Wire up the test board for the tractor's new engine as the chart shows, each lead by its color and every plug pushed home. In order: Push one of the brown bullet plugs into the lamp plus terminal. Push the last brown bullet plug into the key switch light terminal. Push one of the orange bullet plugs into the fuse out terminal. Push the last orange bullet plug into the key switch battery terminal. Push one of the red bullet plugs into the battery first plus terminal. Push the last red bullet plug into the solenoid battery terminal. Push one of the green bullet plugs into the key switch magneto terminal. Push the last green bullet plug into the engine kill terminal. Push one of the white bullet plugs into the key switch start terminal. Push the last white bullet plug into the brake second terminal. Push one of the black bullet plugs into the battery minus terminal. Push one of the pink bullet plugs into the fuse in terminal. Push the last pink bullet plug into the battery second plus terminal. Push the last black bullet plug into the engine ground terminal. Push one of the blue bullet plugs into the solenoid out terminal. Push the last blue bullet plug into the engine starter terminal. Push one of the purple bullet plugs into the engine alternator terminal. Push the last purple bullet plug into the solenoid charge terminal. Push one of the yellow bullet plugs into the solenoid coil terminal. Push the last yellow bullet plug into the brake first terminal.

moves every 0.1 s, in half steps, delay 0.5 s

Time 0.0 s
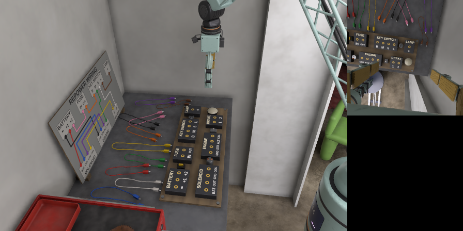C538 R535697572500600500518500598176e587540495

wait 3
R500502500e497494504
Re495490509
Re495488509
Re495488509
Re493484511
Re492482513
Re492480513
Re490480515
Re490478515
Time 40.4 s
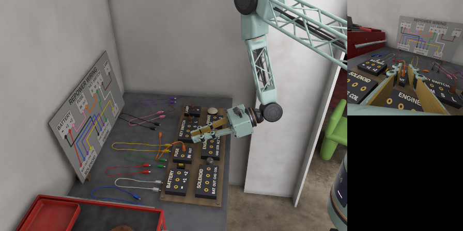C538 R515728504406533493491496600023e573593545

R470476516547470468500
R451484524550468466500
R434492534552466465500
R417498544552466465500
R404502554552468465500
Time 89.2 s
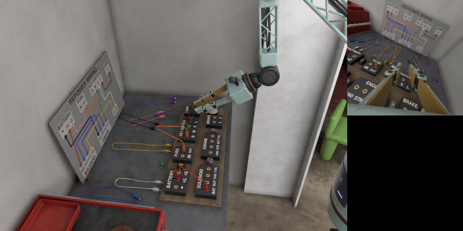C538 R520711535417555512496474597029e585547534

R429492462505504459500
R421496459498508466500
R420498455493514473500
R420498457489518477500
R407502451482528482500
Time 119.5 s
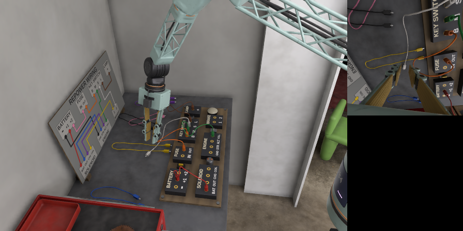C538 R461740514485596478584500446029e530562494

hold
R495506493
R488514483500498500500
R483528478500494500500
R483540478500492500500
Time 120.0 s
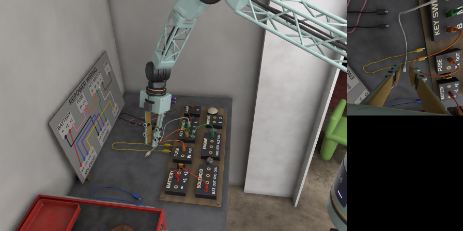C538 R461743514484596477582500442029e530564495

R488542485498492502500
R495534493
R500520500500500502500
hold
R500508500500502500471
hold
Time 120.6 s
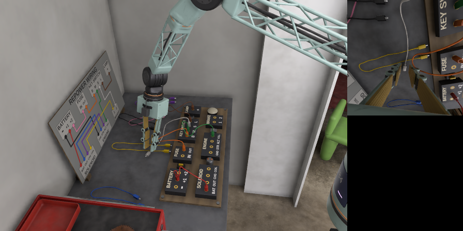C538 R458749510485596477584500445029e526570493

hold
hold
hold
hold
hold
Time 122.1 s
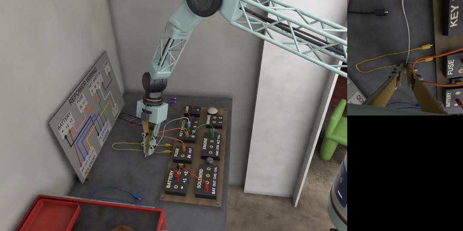C538 R457753509484596477584501446013e525573493

R529418589
R554424582502502500500
R580436565
R604448544504504498500
R618464522507504495500
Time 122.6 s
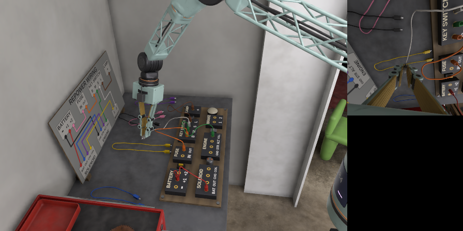C538 R454733524485596476584500447013e531565497

R623472503511504495500
R626478493518502496500
R626480491524500497500
R616484492530496498500
R602488496538494497500
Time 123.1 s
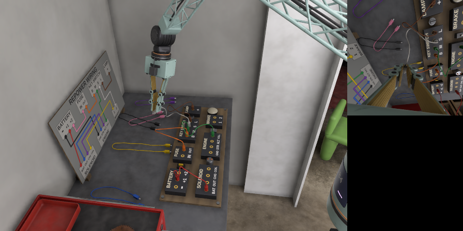C538 R471714543483596478583502445013e547549506

R587492500542490497500
R571494502544488497500
R561500503546484494500
R569510502548484494500
R564508514550484496500
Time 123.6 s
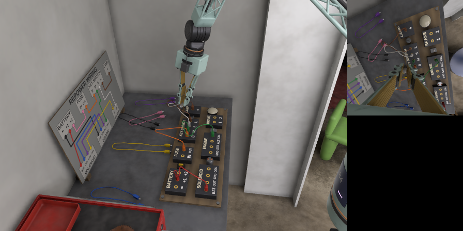C538 R505708544479598497582515445013e564524502

R556502517547484488500
R551504520549484486500
R549506522550484484500
R541510521550484484500
R533518522550484482500
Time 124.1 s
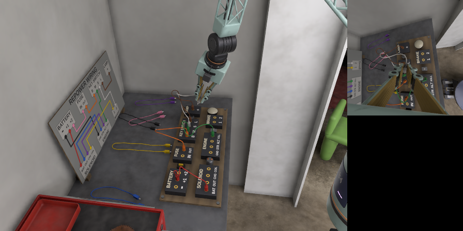C538 R524706545477591534587534466013e566515494

R524526519548484482500
R518532514544484485500
R511538509540486485500
R505546505537486487500
R503550506537486487500
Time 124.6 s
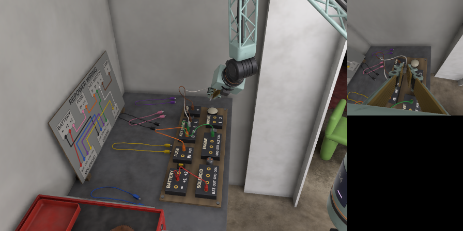C538 R538707551477573564594533497013e556527497

R502556504535488490500
R502562500531488492500
R500568500527490493500
R500564500522492495500
R500558498514494498500
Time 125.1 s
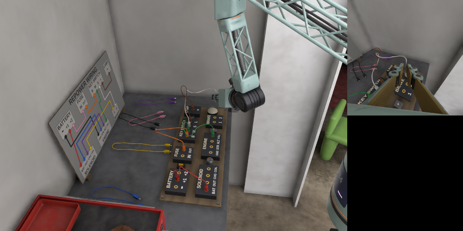C538 R542716555474550583597516520013e540560505

R500540498
R500518498
hold
R500500500498500498500
hold
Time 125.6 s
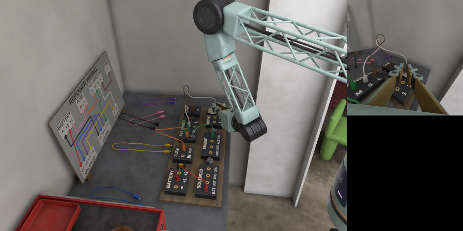C538 R543732556469530590595501532013e531599511

hold
R500504498
R500512498
R500518500
R500520500
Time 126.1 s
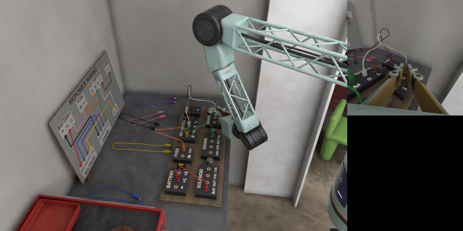C538 R543737556468528591594500533013e531607512

R500518500
R500514500
R500510500
R502508498
R502506498
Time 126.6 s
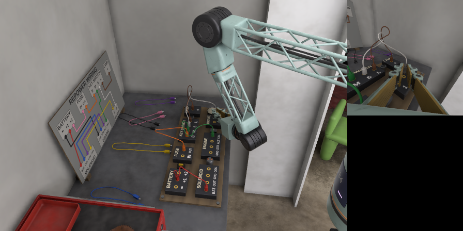C538 R543739556468528591594500533013e531609512

R500506500
hold
hold
R500510500
R500518500
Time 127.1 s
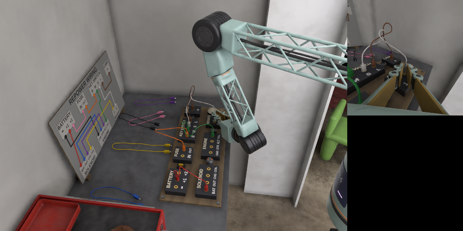C538 R543742556468527591594500533013e530613512

R500520500
R500520500494500499500
R500516502
hold
R500508502
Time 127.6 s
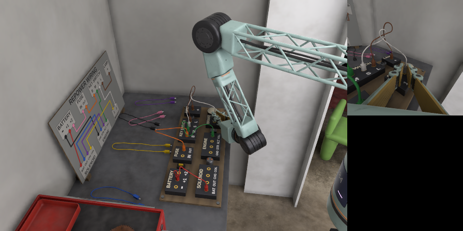C538 R543743555468527591594500533013e530614512

R500506502498500498500
hold
hold
R500500500500500500500
hold
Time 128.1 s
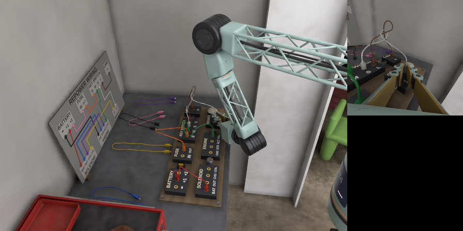C538 R543744555468527591594500533013e530615512

hold
hold
R500500500500500500510
hold
hold
hold
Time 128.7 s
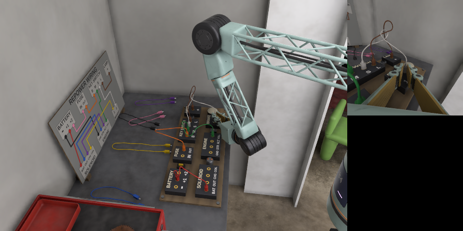C538 R543744555468527591594500533013e530615512

hold
R508494479498500498500
R517482454
R522452435
R522424435498502500500
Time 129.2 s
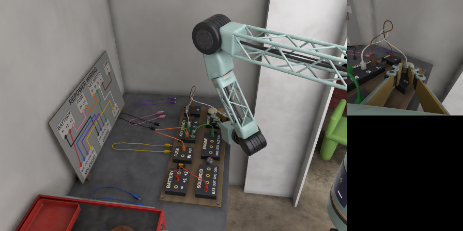C538 R543744555468527591594500533023e531615512

R517410454496504498500
R506410483492504499500
R500416500490504499506
R498424502488506499500
R498432498484506500500
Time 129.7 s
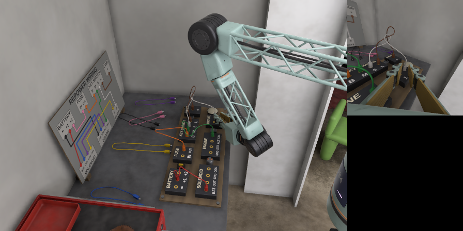C538 R547737545468530590594500534023e527613507

R498438502482506500500
R494444503480506502500
R490450503478504503500
R490454503476504501500
R486456504474502501500
